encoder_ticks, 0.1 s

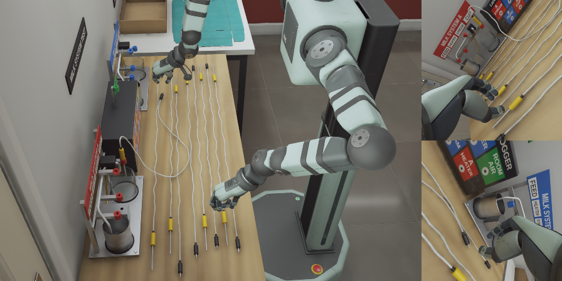R joints 112 -3 6 106 27 31 3, 517 -250 80, 2 -34 -94, 100 -2 2, 11, tips 13 23 104, 13 57 106, 5 36 62, -9 34 55. L joints 52 95 82 132 9 37 -86, 335 347 74, -1 1 -100, -100 1 1, 21, tips 13 -22 104, 20 -57 105, 5 -56 105, -9 -33 55. Torso joints 833. Base. Camera 437 1113 1039, -6 -73 -68, -100 7 1
3327,2019,2115,3255,2350,2397,2088,11,13,23,104,13,57,106,5,36,62,-9,34,55,2642,3129,2981,3547,2156,2467,1070,21,13,-22,104,20,-57,105,5,-56,105,-9,-33,55,833,0,0,2048

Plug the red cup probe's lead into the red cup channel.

3342,2019,2118,3265,2351,2390,2088,11,14,23,105,13,56,106,5,36,62,-9,34,55,2642,3129,2981,3547,2158,2467,1071,22,13,-22,104,20,-57,105,5,-56,105,-9,-33,55,833,0,0,2048
